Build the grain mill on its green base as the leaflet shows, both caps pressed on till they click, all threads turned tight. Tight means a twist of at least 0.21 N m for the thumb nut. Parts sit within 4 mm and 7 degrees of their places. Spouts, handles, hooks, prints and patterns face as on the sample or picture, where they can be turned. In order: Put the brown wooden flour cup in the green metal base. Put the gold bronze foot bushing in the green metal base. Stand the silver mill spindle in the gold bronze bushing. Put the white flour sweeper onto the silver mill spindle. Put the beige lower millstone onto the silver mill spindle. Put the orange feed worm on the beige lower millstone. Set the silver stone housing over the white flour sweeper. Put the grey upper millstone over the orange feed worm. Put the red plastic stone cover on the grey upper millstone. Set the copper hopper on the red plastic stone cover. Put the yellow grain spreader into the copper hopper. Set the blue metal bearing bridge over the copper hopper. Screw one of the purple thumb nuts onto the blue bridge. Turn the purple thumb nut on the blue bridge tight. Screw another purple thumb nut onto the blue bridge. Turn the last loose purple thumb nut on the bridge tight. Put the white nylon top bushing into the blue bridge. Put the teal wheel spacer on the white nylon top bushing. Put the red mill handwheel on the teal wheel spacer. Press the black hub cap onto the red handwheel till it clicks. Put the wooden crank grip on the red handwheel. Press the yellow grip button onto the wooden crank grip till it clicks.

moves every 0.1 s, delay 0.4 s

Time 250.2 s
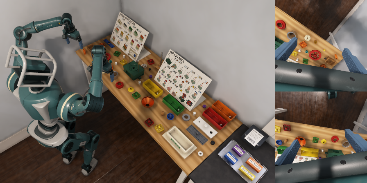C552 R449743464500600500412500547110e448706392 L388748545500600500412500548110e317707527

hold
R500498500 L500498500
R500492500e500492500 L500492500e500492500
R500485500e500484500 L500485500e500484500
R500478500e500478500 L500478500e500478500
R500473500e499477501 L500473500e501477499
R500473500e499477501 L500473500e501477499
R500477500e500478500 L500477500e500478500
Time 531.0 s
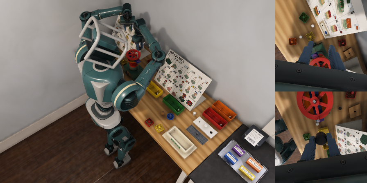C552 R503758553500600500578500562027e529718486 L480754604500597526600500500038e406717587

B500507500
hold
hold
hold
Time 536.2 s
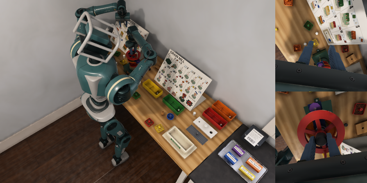C552 R493782565500600501578500562027e522731496 L473754613500597526600500501038e400717595

hold
hold
R500499500
R500501500500500500510
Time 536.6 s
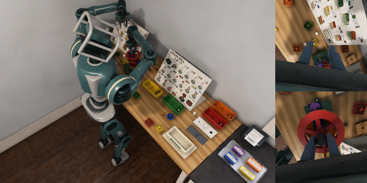C552 R493782565500600500578500562027e522730496 L473754613500597526600500501038e400717595

hold
R500501499
hold
R500501500
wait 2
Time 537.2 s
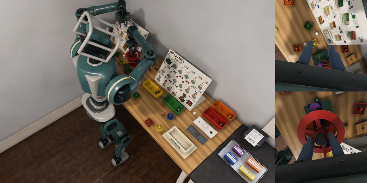C552 R493782565500600500578500562037e522730496 L473754613500597526600500500038e400717595

R500488500
R501475498500500500506
R504466491501504500500
R509467482501511501500
R517479466503522502500
R524493451504531502500
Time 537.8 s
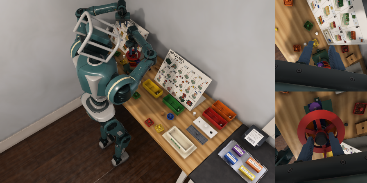C552 R493781565500600500578500562037e522730496 L473754613500597526600500501038e400717595

R527504443505535502500
R527511443505536502500
R526519444504536500500
R527527445503535498500
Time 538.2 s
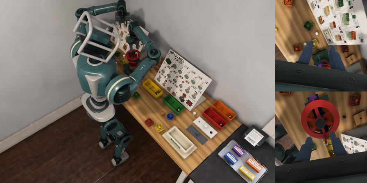C552 R496769557499600503587500549043e530724489 L473754613500597526600500501038e400717595

R527532446503533496500
R527535447503533496500
R526535448503533496500
R526536448503533497500
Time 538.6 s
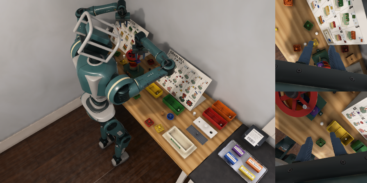C552 R507772534501599511600499500043e548725466 L473754613500597526600500500038e400717595

R525535447504533497500
R525535447504533496500
R526534447503533496500
R526535447503533496500
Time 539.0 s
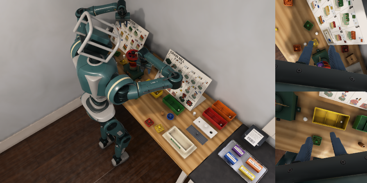C552 R519786512513598513589495454043e556731445 L473754613500597526600500501038e400717595

R525535447503533496500
R525534447504532496500e484511448
R525533448504531496500e481507451
R523531451503529496500e481504457
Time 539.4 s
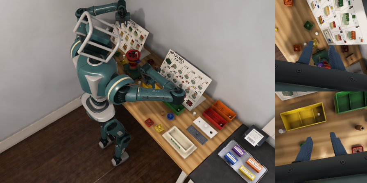C552 R529801490523597510557495418043e557739423 L473754613500597526600500500038e400717595

R518525461502524497500
R512517473502516498500
R506509487501508499500
hold
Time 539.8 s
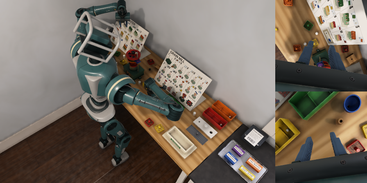C552 R541817465532595501509498400043e549745396 L473754613500597526600500500038e400717595

R500500500
hold
R501501500
R504509500
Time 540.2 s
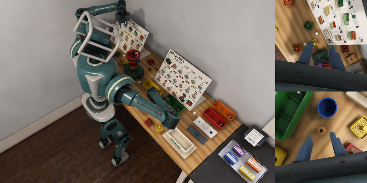C552 R545823456534594497489501401043e546745390 L473754613500597526600500501038e400717595

R507519500
R508524500
R508524499
R507520499
R506515499
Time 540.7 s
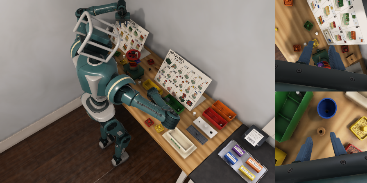C552 R546826456534594497489501401043e546746391 L473754613500597526600500501038e400717595

R503508500
hold
hold
R500499500500500500460
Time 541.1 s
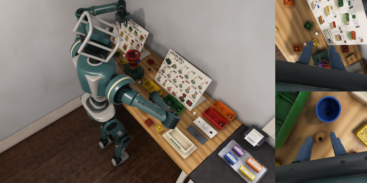C552 R549834455534594497489501401043e547749392 L473754613500597526600500501038e400717595

R500499500499500500460
R500500500499500500461
hold
hold
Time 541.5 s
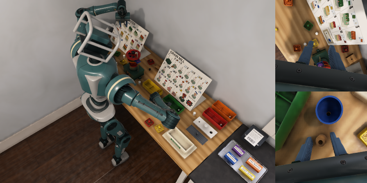C552 R550836455534594497489501401043e547749393 L473754613500597526600500501038e400717595

hold
hold
hold
R500489501
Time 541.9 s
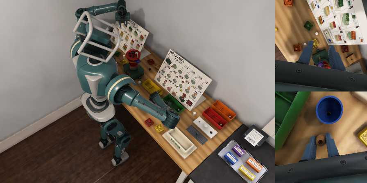C552 R550836456534594496489500401022e547750393 L473754613500597526600500501038e400717595

R498478504500499500500
R493470517501490500500e503490503
R486469532500480500500e510491515
R480467545500473500500
R477466550500470500500
R476466552500468500500
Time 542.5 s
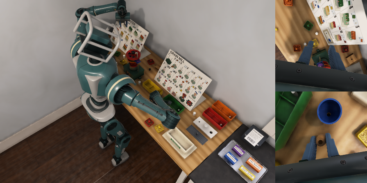C552 R549830457534594497490500400022e547747393 L473754613500597526600500501038e400717595

R476466552500468500500
R475465552500468500500e513486543
R475465552500468500500e511480544
R475466551500468500500
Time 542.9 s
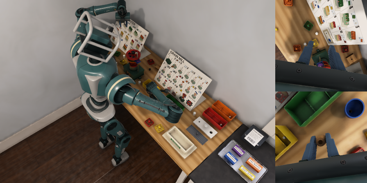C552 R542818472534594508524500403022e552745402 L473754613500597526600500501038e400717595

R475466551500469501500
R474466551501469501500
R474465551501468500500
R474465550501468500500e494480542
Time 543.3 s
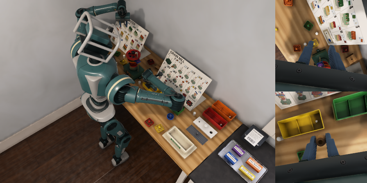C552 R532804494527594522565499424022e557740419 L473754613500597526600500501038e400717595

R474465550500468500500
R474465550500468500500
R474466549501468500500
R476467547501469500500
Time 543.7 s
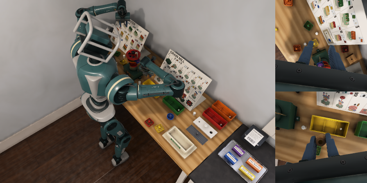C552 R521789515514594531592500460022e558733437 L473754613500597526600500501038e400717595

R477469543501471500500
R482476533501477500500
R487484523501485500500
R494492511500492500500
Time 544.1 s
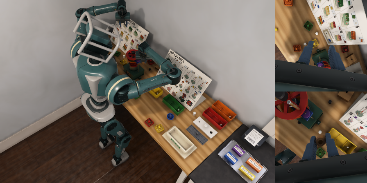C552 R509773538496594534599500511022e552725459 L473754613500597526600500501038e400717595

hold
R501500500
hold
R500500502
